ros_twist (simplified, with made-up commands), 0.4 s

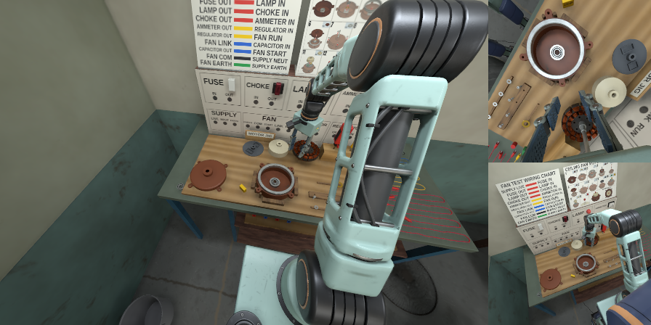R 545 11 177, 0 0 -100, 63 78 0, 47. Base. Camera -6 149 722, 61 12 -78, 19 -98 0

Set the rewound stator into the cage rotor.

twist: {linear: {x: 0.171, y: -0.121, z: 0.098}, angular: {x: -0.01, y: 0.02, z: 0.26}}
gripper: {position: 0.032}
cmd_vel: {linear: {x: 0.000, y: 0.000}, angular: {z: 0.000}}
